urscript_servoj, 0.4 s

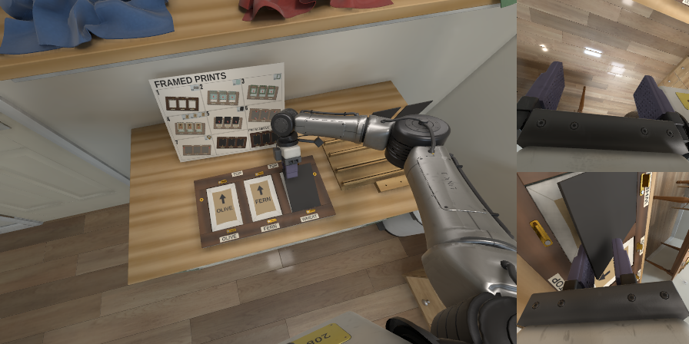R joints 67 38 -92 84 105 -97 -38, 444 -220 890, -64 7 -76, -76 8 65, 26. L joints 35 131 -11 139 134 -84 29, 220 380 1282, 0 0 -100, 0 -100 0, 94. Torso joints 475. Base. Head -20 66. Camera 216 -20 1521, 38 -14 -91, -34 -94 0
servoj([1.1693, 0.6685, -1.6029, 1.4608, 1.8375, -1.6948, -0.6713]) # right
rq_move(184) # right
servoj([0.6171, 2.2928, -0.1905, 2.4274, 2.3449, -1.4600, 0.5106]) # left
rq_move(0) # left
set_torso([0.475])
set_base([0.000, 0.000, 0.0000])
set_head([-0.3481, 1.1511])

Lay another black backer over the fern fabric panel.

servoj([1.1487, 0.6149, -1.6036, 1.3352, 1.8120, -1.6957, -0.7444]) # right
set_base([0.000, 0.000, 0.0001])
